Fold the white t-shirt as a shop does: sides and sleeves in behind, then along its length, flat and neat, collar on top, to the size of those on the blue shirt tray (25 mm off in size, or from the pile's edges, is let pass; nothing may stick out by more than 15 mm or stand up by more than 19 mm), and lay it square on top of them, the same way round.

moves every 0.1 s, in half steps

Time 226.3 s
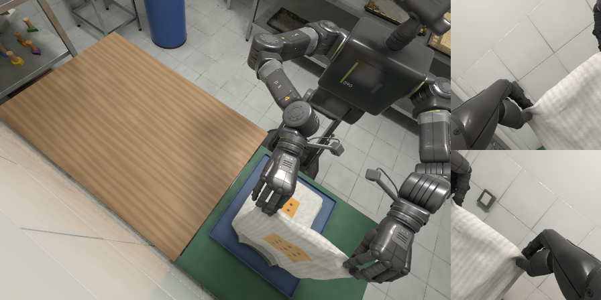C565 R543631269477581446469441425001t522536625i521554627m505550626r488547621l473549610e549625391 L588631239463581455551558563002t512466625i523450625m505447627r487452622l472451610e683647298

R474500468492500503500 L472500466493498505500
R472504468 L474502468
R474504470494498501500 L476502470494500503500
R477502472494498503500 L479502473495500505500
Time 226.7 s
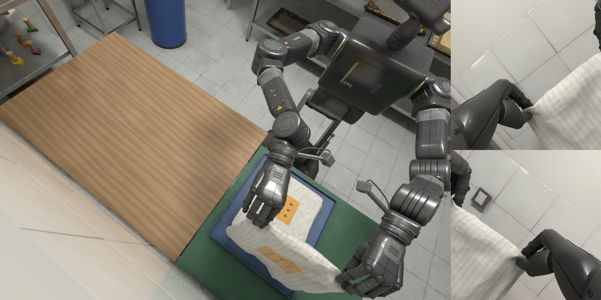C565 R538632262477579443470438427001t523536625i522554627m505550626r488547621l473549610e552626386 L582632232462579452549561562002t512466625i523450625m505447627r487452622l472451610e677645301

R481502475492500503500 L482504477495500505500
R484502478 L484504478495500505500
R487506482494500501500 L489506482
R487510484 L489508484496500503500
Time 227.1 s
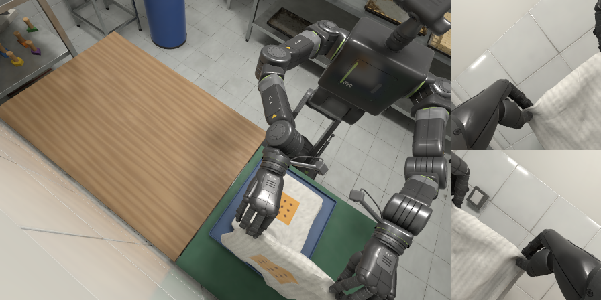C565 R534634258476576440471436429001t523536625i522554627m505550626r488547621l473549610e555628382 L579634227460577450548564560002t512466625i523450625m505447627r487452622l472451610e673644302

R489514486496500503500 L489512486496500503500
R490516488496500503500 L492516487496500503500
R492518489496500503500 L492520489496500503500
R494520491496500501500 L494522491
